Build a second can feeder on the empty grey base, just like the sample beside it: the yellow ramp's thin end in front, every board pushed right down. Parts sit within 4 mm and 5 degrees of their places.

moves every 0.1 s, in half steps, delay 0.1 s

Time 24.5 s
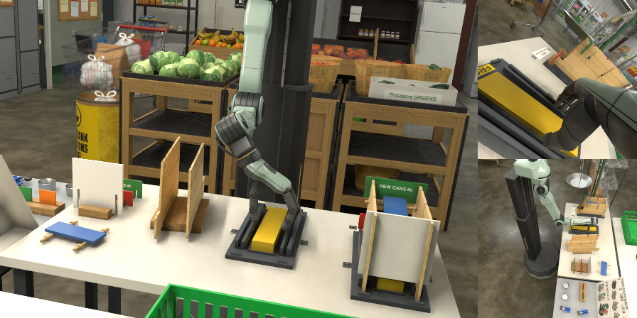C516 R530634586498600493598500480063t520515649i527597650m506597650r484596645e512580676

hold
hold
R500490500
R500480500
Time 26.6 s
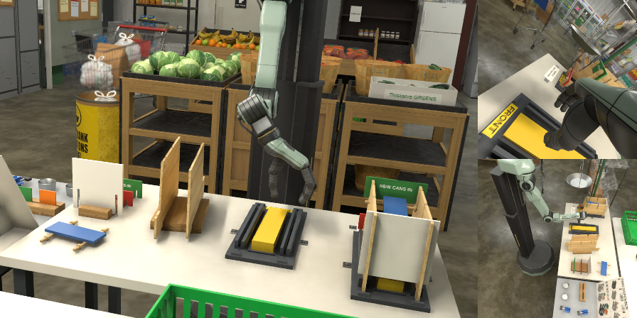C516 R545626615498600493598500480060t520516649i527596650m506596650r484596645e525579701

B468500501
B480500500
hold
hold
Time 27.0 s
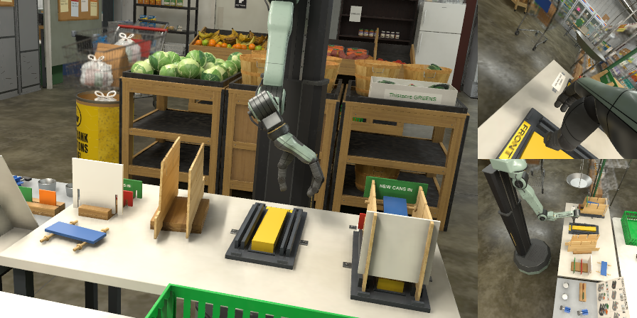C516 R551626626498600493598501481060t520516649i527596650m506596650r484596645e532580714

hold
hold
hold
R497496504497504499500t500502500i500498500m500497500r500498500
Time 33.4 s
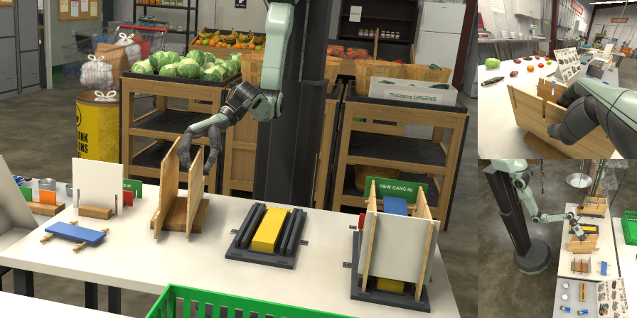C516 R479610614498587450401492491027t520533648i527579650m505579650r484580646e532584731

R500500500
hold
Rt500507500i500492500m500492500r500498500
Rt501520497i500485495
Rt502520497i500485495m500491499r500499500
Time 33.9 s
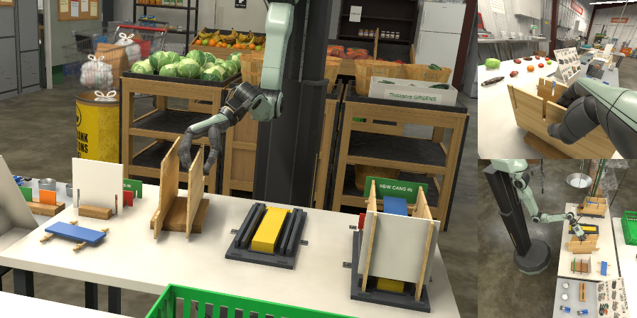C516 R479610614498587450401492491019t520537648i527575650m505575650r484579646e532584730

Rt502517497i500485494m500490498
Rt503521494i500486493
Rt503524492
Rt503528489i499486494m501495498
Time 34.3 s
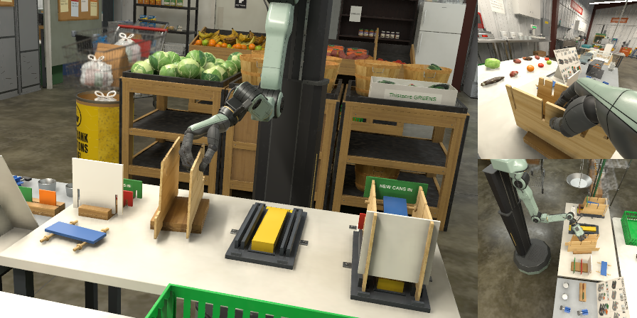C516 R479610614498587450401492491000t521548648i528569647m505566649r484578646e532584730

Rm501492496
Rt502526489i498484493m502488495
Rt501526489m501487494
hold
hold
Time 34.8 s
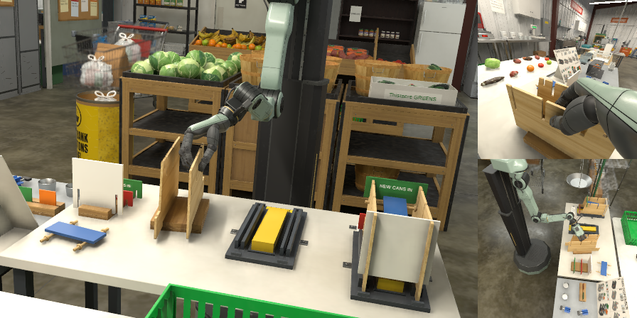C516 R479610614498587450401492491000t521550648i528570648m506567650r484578646e532584730

R500490500
R500478500
R500468500
R501466502
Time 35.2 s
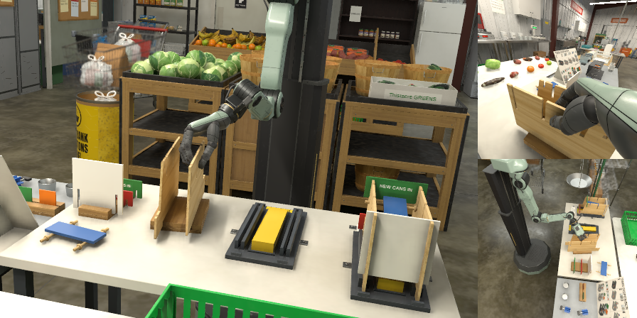C516 R479607614498587450401492491000t521550648i528570648m506566650r484578646e531584730

R501472502
R500480500
R499488498
hold
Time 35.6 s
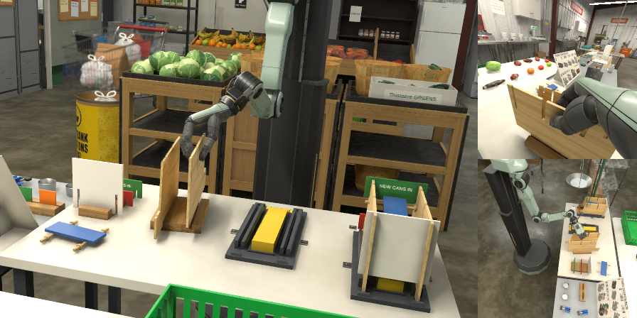C516 R479602614498587450401492491000t521550648i528570648m506566650r484578646e531584729

hold
hold
R513494496501502502500
R529490490
R546486484501504502500
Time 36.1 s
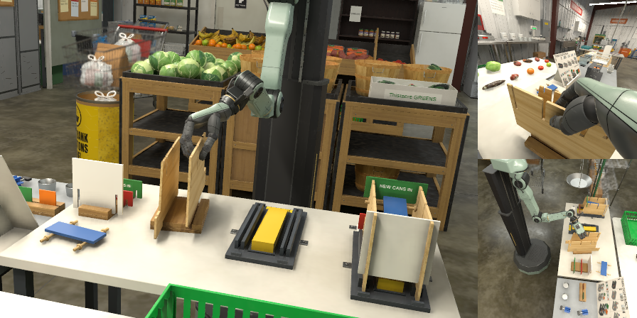C516 R480601614497587450401492491000t521550648i528570648m506566650r484578646e531584728

R563482478499506503500
R579482470498506501500
R590486464500506500500
R598488463502506499500
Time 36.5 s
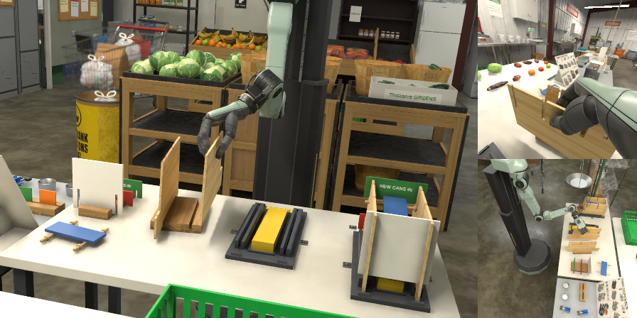C516 R493598609494586450401490496000t521550648i528570647m506566650r484578646e534583723

R599490462499504498500
R600490459498504496500
R598490460500504496500
R597490461503504496500
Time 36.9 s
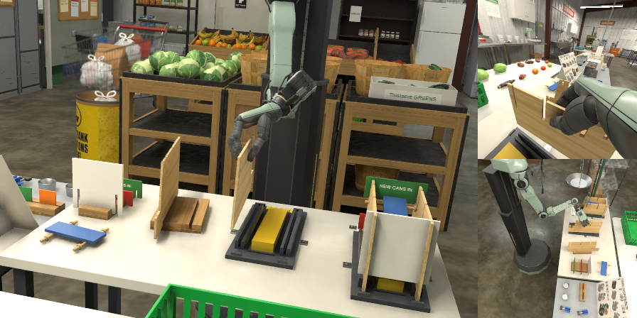C516 R515596600492586450400491500000t521550648i528570647m506566650r484578646e541579713

R594492464503504496500
R584492467505504497500
R571494472506504499500
R556498477506502499500
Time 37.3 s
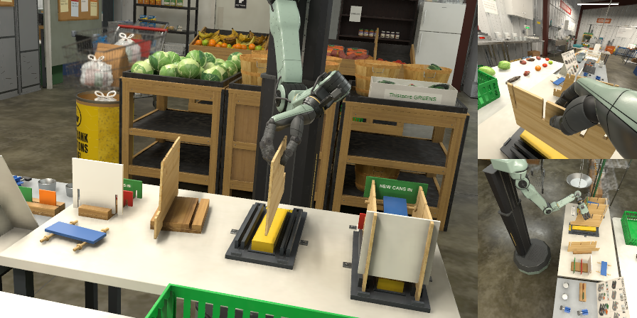C516 R536595592491588452400492504000t521550648i528570647m506566650r484578646e550573702

R541506484504502498500
R522512491502502499500
R510516497502500499500
R502510499
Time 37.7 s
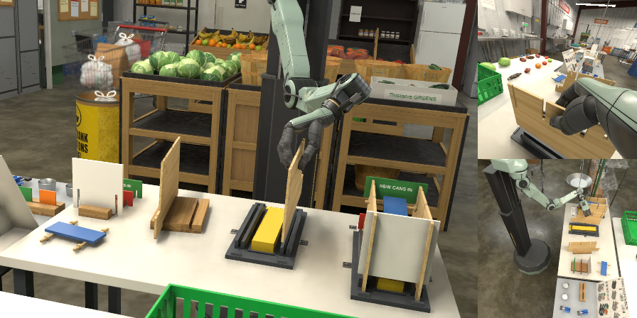C516 R545596588490589456401492506000t521550648i528570647m506566650r484578646e555568696

hold
hold
hold
R501502502
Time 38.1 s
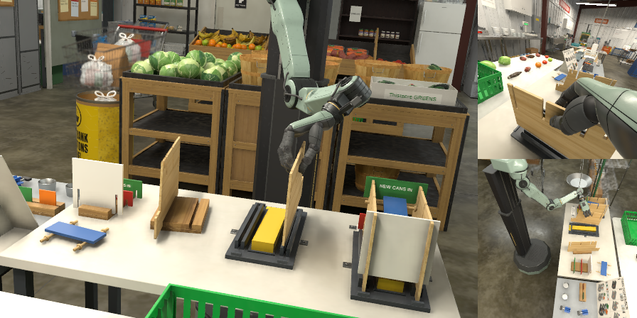C516 R546598588491589456400493506000t521550648i528570647m506566650r484578646e555568696

R499506503502498499500
R500508504
R499508503
R501510502
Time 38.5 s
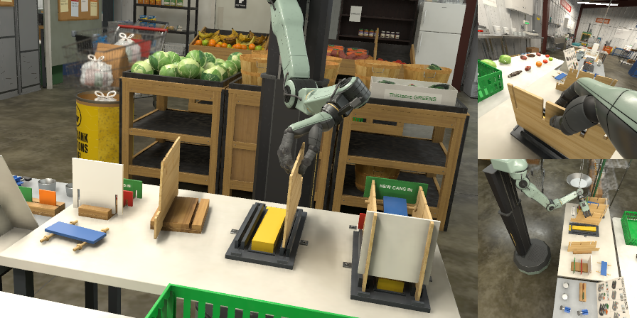C516 R546599588491590456400493505000t521550648i528570647m506566650r484578646e555568696

R500510500
R500508500
R498508501
R499510503
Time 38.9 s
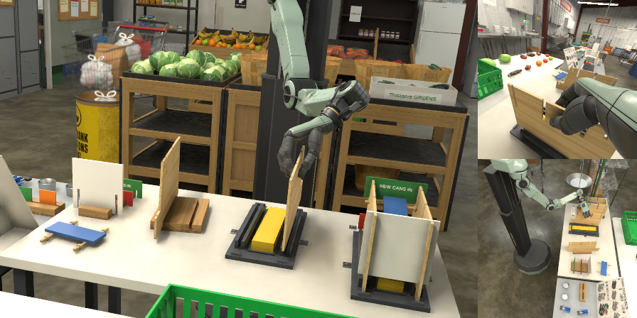C516 R546601588491590456400493505000t521550648i528570647m506566650r484578646e555569696

R499510503
R502510504498500501500
R502510504
R500512504
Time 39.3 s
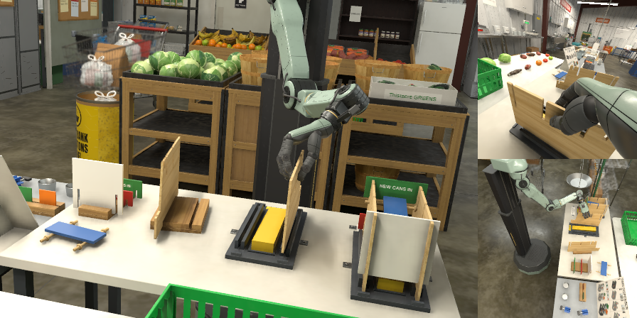C516 R546604589491589456400493505000t521550648i528570647m506566650r484578646e555569697

R500514504500500500500
R499520503
R499500498500500500500
hold
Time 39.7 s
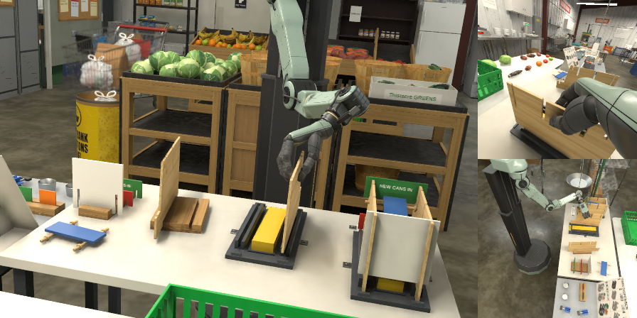C516 R546604589491588454400492505000t522550648i528570647m506566649r484578646e555570698

hold
hold
hold
hold
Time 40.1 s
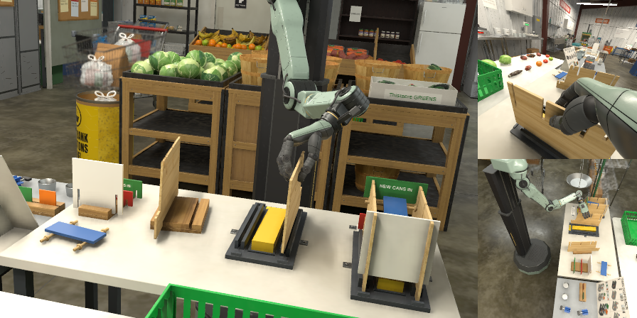C516 R546604589491589454400492505000t522549648i527569647m506566649r484578646e555570698

R500484500502500499500
R500472500504500498500
R499468498505498497500
R499472498507498496500
